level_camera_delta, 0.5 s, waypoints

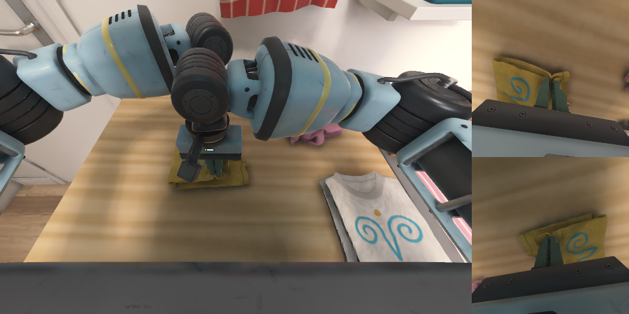R -46 335 200, -1 100 0, -100 -1 0, 3. L -47 334 332, 0 100 0, 100 0 1, 8. Base. Head 0 55. Camera 406, 0 82 57, 100 0 0

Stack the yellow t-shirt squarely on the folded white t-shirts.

R499495500500500500497 L499494500500500500499 B500500500
